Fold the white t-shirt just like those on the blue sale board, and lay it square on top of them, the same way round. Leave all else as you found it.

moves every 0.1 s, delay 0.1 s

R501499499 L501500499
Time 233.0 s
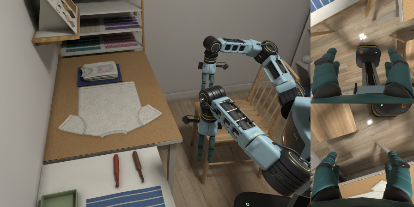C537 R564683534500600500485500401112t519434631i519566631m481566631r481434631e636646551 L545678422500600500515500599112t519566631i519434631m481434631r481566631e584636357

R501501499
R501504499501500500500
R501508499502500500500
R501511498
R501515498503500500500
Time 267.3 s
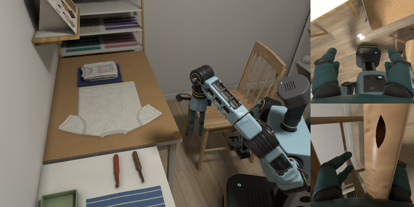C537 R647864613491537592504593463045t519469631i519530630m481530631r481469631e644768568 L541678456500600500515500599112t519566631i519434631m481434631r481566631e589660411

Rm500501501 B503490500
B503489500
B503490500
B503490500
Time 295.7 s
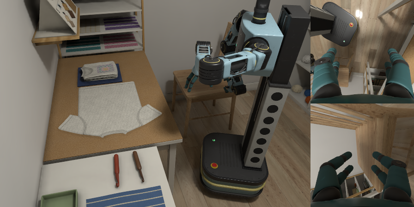C537 R631765664487538592505592462045t519469631i519531631m481530631r481469631e620687661 L556692545501600501407501464112t519566631i519434631m481434631r481566631e552626469

L501500500
hold
R500500500
R497502499498500502500
R489507496493501506500
R476513492487503513500
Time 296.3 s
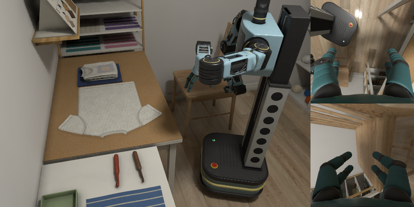C537 R631766664487539591504592461045t519469631i519531631m481530631r481469631e620687661 L556692545500600500407500464112t519566631i519434631m481434631r481566631e552626469

R461519487479504520500
R443523479471505526500
R424523470463505533500
R404518457454505538500e479479520
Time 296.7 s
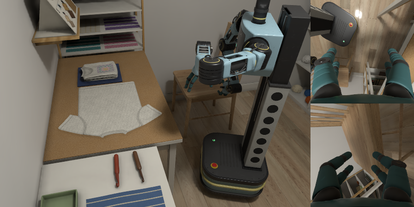C537 R618772659481555581484580442045t519469631i519531631m481530631r481469631e618685663 L556692545500600500407500464112t519566631i519434631m481434631r481566631e552626469

R385505444446504542500e476474523
R369485429439501543500e475469525
R360459414433496542500e477465527
R360430402431488540500e479462527
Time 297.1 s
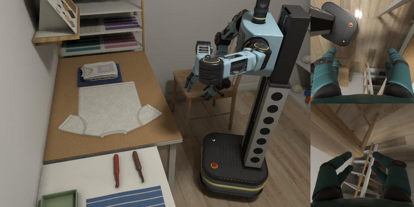C537 R582774641454578544456524413045t519469631i519531631m481530631r481469631e611679669 L556692545500600500407500464112t519566631i519434631m481434631r481566631e552626469

R372402393432477535500e480460525
R396381388438464530500e481459522
R427371389449451525500e482460519
R461374396463441521500e482462515
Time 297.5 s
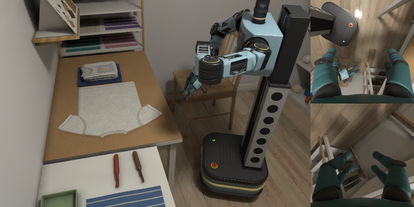C537 R542746606426563477482448417045t519469631i519531631m481530631r481469631e604667676 L556692545500600500407500464112t519566631i519434631m481434631r481566631e552626469

R492388410480434518500e482464511
R518408429495431516500
R534431452509431515500e483469504
R541452476521434514500e484469503
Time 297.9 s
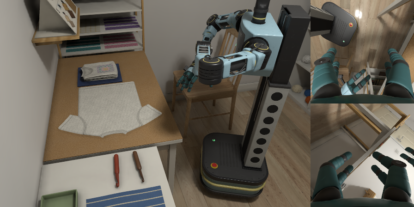C537 R539712577453540421543433440045t519469631i519531631m481530631r481469631e597655680 L556692545500600500407500464112t519566631i519434631m481434631r481566631e552626469

R540470500530439514500e485471501
R533484523538446513500e486471500
R522492542543454512500e487472499
R510494556546462511500e488472499
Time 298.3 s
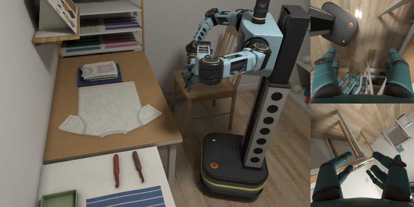C537 R552702578502565424586460468045t519469631i519531631m481530631r481469631e592643681 L556692545500600500407500464112t519566631i519434631m481434631r481566631e552626469

R500492565546470511500e490473498
R492487568545477510500e491474498
R487482566542484510500e493477498
R485479561538489509500
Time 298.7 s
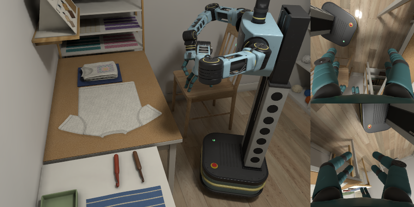C537 R552700597509591458596481480045t519469631i519531631m481530631r481469631e590637681 L556692545500600500407500464112t519566631i519434631m481434631r481566631e552625469

R485478553533493508500
R487479543527495507500
R491482531520497505500
R495488520514499503500
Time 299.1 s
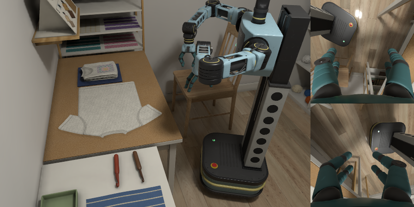C537 R547694614502600491599496484045t519469631i519531631m481530631r481469631e589631681 L556692545500600500407500464112t519566631i519434631m481434631r481566631e552626469

hold
R499497504504500501500
hold
hold
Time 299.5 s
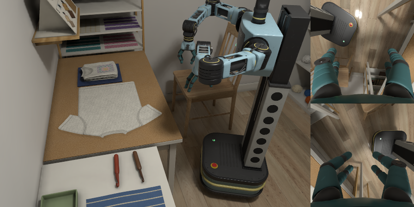C537 R546692617500600500599500484045t519469631i519531631m481530631r481469631e588628680 L556692545500600500407500464112t519566631i519434631m481434631r481566631e552626469

R501499500
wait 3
B503500502
B510500508
B520500515
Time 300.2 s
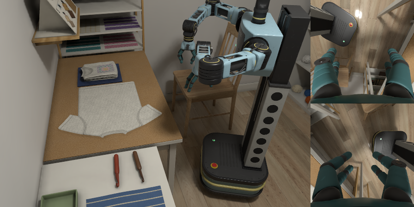C537 R546692617500600500599500485045t519469631i519531631m481530631r481469631e588628680 L556692545500600500407500464112t519566631i519434631m481434631r481566631e551626469

B529500522
B537500528
B544500534
B550500538
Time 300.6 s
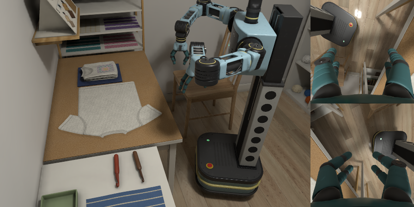C537 R531692614500600500600500490045t519469631i519531631m481530631r481469631e570628679 L545692542500600500409500458112t519566631i519434631m481434631r481566631e546626466

B554501541
B557501543
B558501544
B558501544
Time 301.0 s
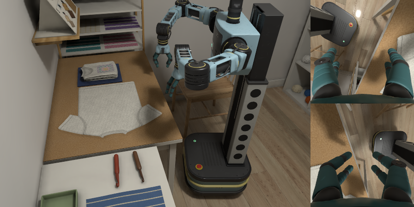C537 R504692604500600500600500502045t519469631i519531631m481530631r481469631e534628673 L526692534500600500415500448112t519566631i519434631m481434631r481566631e536626459

B555501543
B552501540
B546501535
B540500530
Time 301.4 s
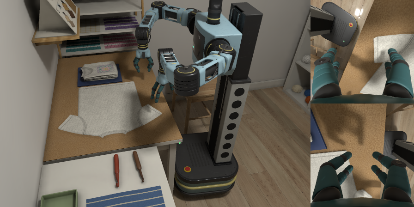C537 R476692589500600500599500515045t519469631i519531631m481530631r481469631e498628662 L507692523500600500422501438112t519566631i519434631m481434631r481566631e527626450

B532500525
B524500518
B514500511
hold
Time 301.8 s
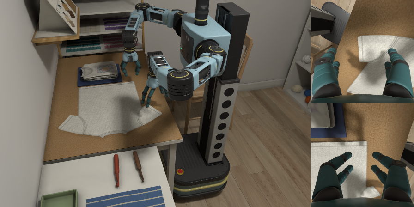C537 R460692579500600500597500522045t519469631i519531631m481530631r481469631e477628654 L496692516500600501427501432112t519566631i519434631m481434631r481566631e521625444

hold
hold
hold
hold
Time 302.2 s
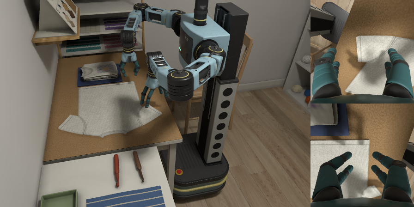C537 R460692578500600500597500523045t519469631i519531631m481530631r481469631e475628653 L496692515500600500427500431112t519566631i519434631m481434631r481566631e521625443

Rt500505500i500495500m500496500r500505500 Lt500492500i500508500m500508500r500492500
Lt500488500i500512500m500512500r500488500
Rt500505500m500495500r500505500 L502500500t500489500i500512500m500512500r500489500
Rt500505500i500495500m500496500r500505500 Lt500489500i500511500m500511500r500489500
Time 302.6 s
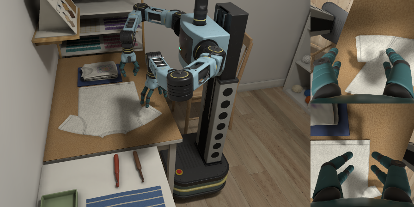C537 R459692578500600500597500523039t519473631i519528631m481528631r481472631e475628653 L496692515500600501427501431103t519559631i519440632m481440632r481560632e521626443

R501500500t500504500m500496500r500505500 Lt500489500i500511500m500511500r500489500
Rr500503500 Lt500489500i500511500m500511500r500489500
Rt500507498i500490498m500489498r500511497 Lt500489500i500511500m500511500r500489500
Rt500501500i500499500m500499500r500501500 Lt500489500i500511500m500511500r500489500
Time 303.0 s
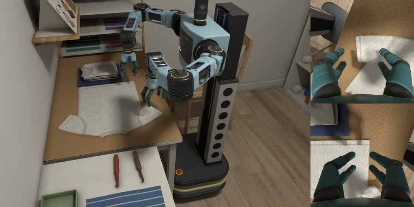C537 R459692578500600500597500523030t519477631i519523631m481524631r481477631e475628653 L496692515500600501427500431076t519545631i519453631m481453631r481547632e521626443

Rt500499500m500500501 Lt500489500i500511500m500511500r500489500
Ri500503501m500503501 Lt500488500i500511500m500511500r500489500
Lt500488500i500512500m500512500r500488500
Lt500494500i500511500m500511500r500488500
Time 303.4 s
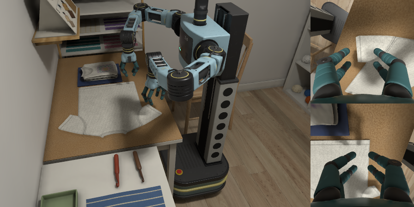C537 R459692578500600500597500523027t519478631i519521631m481521631r481479631e475628653 L496692515500600500427500431050t519532631i519466632m481466632r481535632e521626443

Lt500495499i500506499m500506499r500494499
hold
R501500500 Lt500494499i500507498m500507498r500493498
R501501500 L501501500t500499500i500502500m500502500r500498500
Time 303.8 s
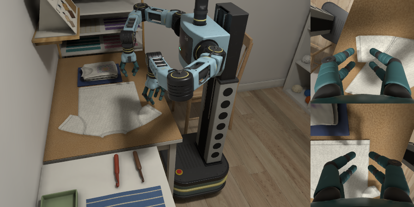C537 R459692578500600500597500523028t519478631i519522631m481522631r481479631e475628653 L496692515500600500427500431033t519524631i519475631m481475631r481525631e521626443

R501503501 L501502500t500497500i500507499m500507499r500493499
R501504501 L500504500t500502501i500499501m500499501r500501501
R501505501 L500505501
R501506500 L500507501t500502500
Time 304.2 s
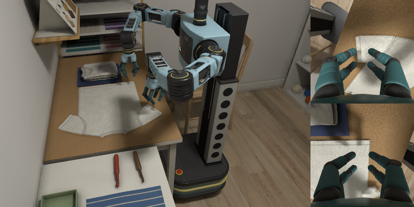C537 R459693578500600500597500523028t519478631i519522631m481522631r481479631e475629653 L496693515500600501427500431025t519521631i519480630m481480630r481520630e521626443

R501508500 L501508500
R501509501 L500509500500499500500
R502509501 L500509500
R502509501 L500509500
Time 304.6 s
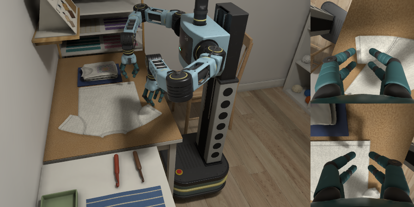C537 R459695578500600500597500523028t519478631i519522631m481522631r481478631e475630652 L496695515500600500427501431029t519523631i519477631m481477631r481522631e520627444

R501509501 L500509501
R501509501 L501509501
R501509501 L501509500
R502509501 L500509500
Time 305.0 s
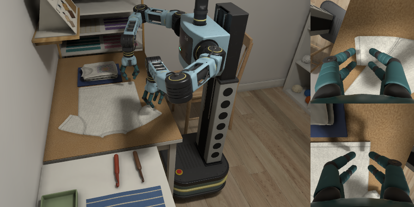C537 R459698579500600500597500523028t519478631i519522631m481522631r481478631e475631653 L495699515501600501428501431029t519523631i519477631m481477631r481523631e520629444

R502509501 L500509500500499501500
R501509501 L500509500
R501509501 L500509500
R501509501 L500509500
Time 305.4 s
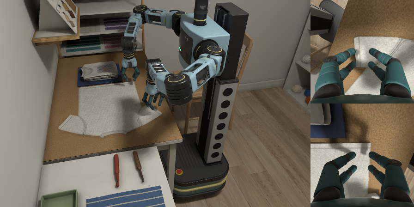C537 R460701579500600500597500523028t519478631i519522631m481522631r481478631e475632653 L495701515500600500428500430029t519523631i519477631m481477631r481523631e520630444

R501509500 L500509500
R501509500 L500509501
R501509501 L500509501500499500500
R502509501 L501509500
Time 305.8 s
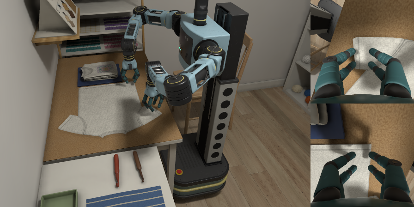C537 R460704579500600500597500523028t519478631i519522631m481522631r481478631e475633652 L495704515500600500428500430029t519523631i519477631m481477631r481523631e519631444

R502509501 L500508500
R501508501 L500508500
R501507500 L500507500
R501505500 L501506500
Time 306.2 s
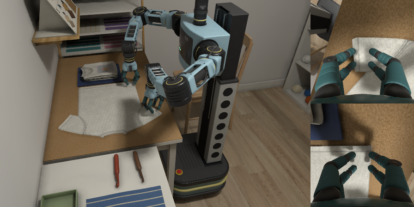C537 R460707579500600500597500523028t519478631i519522631m481522631r481478631e475634652 L495707515500600500429500430029t519523631i519477631m481477631r481523631e519633445

R501504500 L501504500
hold
R501502501 L501501500
hold
